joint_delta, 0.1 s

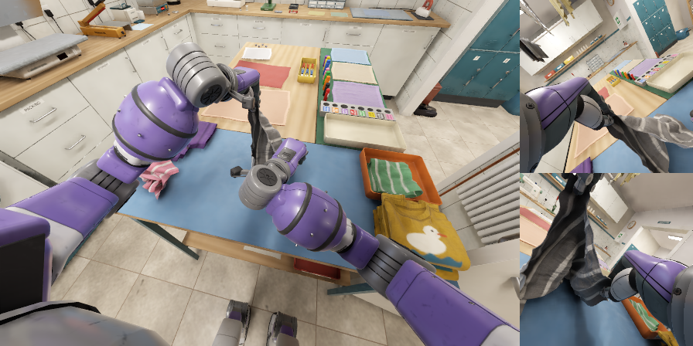R joints 51 9 -68 108 -37 -106 72, 482 -6 107, 51 -23 -83, 78 -29 55, 0, tips 16 43 124, 17 54 126, 5 49 126, -13 47 122. L joints 58 35 -32 122 25 -81 36, 542 124 229, 36 -7 -93, -91 18 -37, 0, tips 15 -40 125, 22 -53 127, 4 -51 125, -13 -47 122. Torso joints 497. Base. Camera 120 16 502, 58 13 -80, 21 -98 0

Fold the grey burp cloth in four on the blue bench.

R512544531559554531459500t502524489i502482493m500491495r500501500 L515493498490504498494500t502478490i497518493m501506497r500500500 B500500500
